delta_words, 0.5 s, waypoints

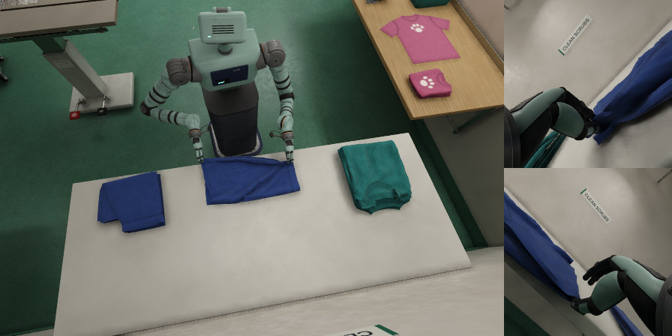R -265 1113 503, 11 76 -64, 13 -65 -75, 36, tips 13 15 104, 18 63 105, 3 64 105. L 191 1114 486, 11 77 -63, -13 64 75, 1, tips 12 -28 105, 18 -41 105, 3 -41 107. Base. Camera 1147, 0 93 37, 100 0 0

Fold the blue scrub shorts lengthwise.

R left 19 up 25 near 44 tipaway 2 close 1t500499500i500501500m500500500 L close 1t506460476i497526484m502516489 B500500500
